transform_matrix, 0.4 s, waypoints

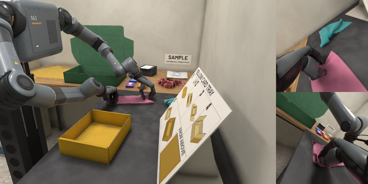R 381 125 17, 12 35 -93, 32 87 37, 0, tips 17 44 122, 24 52 125, 6 49 124, -13 48 121. L 574 217 16, -2 -1 -100, -97 -23 2, 17, tips 17 -31 123, 25 -64 124, 6 -65 124, -14 -60 121. Base. Camera 680 -813 444, -14 92 -35, 99 16 1
right matrix: -0.941 0.316 0.121 0.381 0.338 0.875 0.347 0.125 0.004 0.368 -0.930 0.017; gripper: 0.000; thumb: 0.017 0.044 0.122; index: 0.024 0.052 0.125; middle: 0.006 0.049 0.124; ring: -0.013 0.048 0.121
left matrix: 0.226 -0.974 -0.020 0.574 -0.974 -0.226 -0.008 0.217 0.003 0.021 -1.000 0.016; gripper: 0.017; thumb: 0.017 -0.031 0.123; index: 0.025 -0.064 0.124; middle: 0.006 -0.065 0.124; ring: -0.014 -0.060 0.121
base: 0.000 0.000 0.000

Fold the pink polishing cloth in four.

right matrix: -0.941 0.317 0.120 0.381 0.339 0.875 0.346 0.125 0.005 0.366 -0.931 0.015; thumb: 0.019 0.058 0.116; index: 0.023 0.043 0.120; middle: 0.006 0.044 0.122
left matrix: 0.226 -0.974 -0.024 0.572 -0.974 -0.226 -0.010 0.217 0.004 0.026 -1.000 0.016; gripper: 0.000; thumb: 0.018 -0.046 0.119; index: 0.024 -0.056 0.122; middle: 0.006 -0.060 0.123
